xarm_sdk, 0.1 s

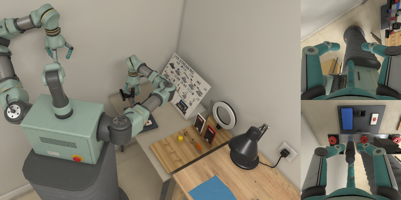R 554 -162 234, 0 0 -100, -100 -4 0, 35, tips 0 -25 147, 22 13 147, -22 13 147. L 364 171 571, -1 0 -100, 69 -72 -1, 59, tips 0 38 139, 32 -19 139, -32 -19 139. Base. Camera -520 -392 1340, 68 7 -73, 17 -98 6
right.set_servo_cartesian([553.9, -161.8, 233.5, -179.9, -0.2, -87.6])
right.set_gripper_position(209)
right.move_thumb(0.0, -25.5, 146.8)
right.move_index(22.0, 13.3, 147.0)
right.move_middle(-21.6, 13.0, 147.0)
left.set_servo_cartesian([363.8, 170.9, 571.1, -179.7, 0.5, 43.7])
left.set_gripper_position(353)
left.move_thumb(0.0, 37.6, 139.4)
left.move_index(32.2, -19.3, 138.6)
left.move_middle(-32.2, -19.0, 139.4)
base.move(0.0, 0.0, 0.0)

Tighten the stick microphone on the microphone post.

right.set_servo_cartesian([553.3, -161.8, 233.1, -180.0, -0.1, -54.6])
right.move_thumb(0.0, -25.6, 146.8)
right.move_index(22.0, 13.0, 147.0)
right.move_middle(-21.4, 13.0, 147.0)
left.set_servo_cartesian([363.7, 170.9, 571.1, -179.7, 0.5, 43.7])
left.set_gripper_position(355)
left.move_thumb(0.0, 37.7, 139.6)
left.move_index(32.5, -19.4, 138.7)
left.move_middle(-32.0, -19.2, 139.5)
base.move(0.1, -0.1, 0.0)
